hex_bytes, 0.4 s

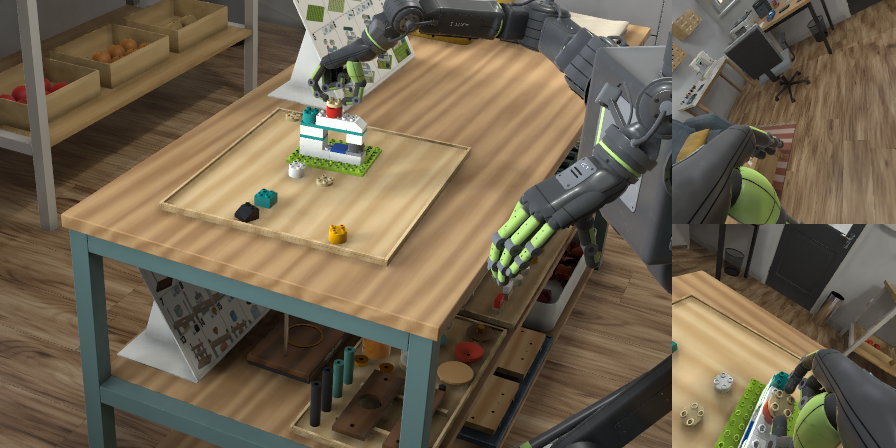R 32 787 1886, -9 98 -19, -94 -2 34, 15, tips 17 25 107, 18 67 108, 6 45 63, -10 43 56, -23 42 51. L 270 619 1040, 0 100 0, 98 0 19, 96, tips 15 12 123, 21 -106 124, 4 -106 125, -13 -107 122, -28 -104 102. Base. Camera 912, 2 49 87, 100 -4 0

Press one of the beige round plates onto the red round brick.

7FE806804800800800B7C7F27A98057F28707FF8007F084E7FC7FB83380E7E782C8027FC801800800800000800800800800800800800800800800800800800800800800800800
